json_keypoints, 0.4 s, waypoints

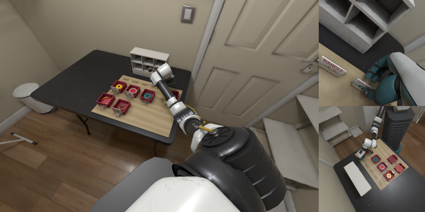R 548 -532 801, -1 0 -100, 53 -85 0, 16, tips 15 31 125, 24 62 126, 6 62 125, -10 40 66, -21 39 60. Base. Head -40 49. Camera 87 -55 1387, 44 -42 -79, -64 -77 5
{"arm": {"points": [548.3, -531.9, 921.0, 538.1, -516.8, 801.0, 557.1, -547.5, 801.0], "thumb": [15.3, 31.0, 124.6], "index": [24.3, 62.3, 125.6], "middle": [5.9, 62.0, 125.4], "ring": [-9.6, 40.4, 66.4], "little": [-21.0, 38.7, 59.8]}, "base": [0.0, 0.0, 0.000], "head": [-0.698, 0.854]}

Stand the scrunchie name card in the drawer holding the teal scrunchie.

{"arm": {"points": [547.1, -531.6, 908.4, 537.6, -517.1, 788.3, 556.5, -547.7, 788.5], "thumb": [15.4, 30.8, 124.6], "little": [-20.7, 38.7, 59.8]}, "base": [0.0, -0.1, 0.000]}
